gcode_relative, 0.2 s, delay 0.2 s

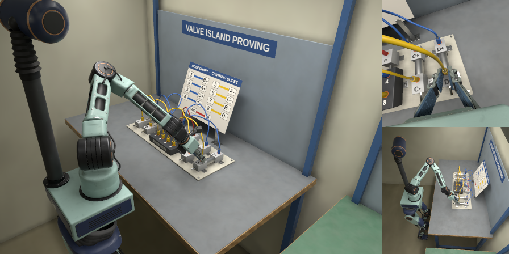R 550 42 70, 60 0 -80, -1 -100 0, 16. Base. Camera -270 -838 899, 57 67 -48, 77 -64 2

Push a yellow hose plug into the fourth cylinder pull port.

G91 G1 X0.0 Y0.0 Z0.0 A0.0 B0.0 C0.0 S29.8
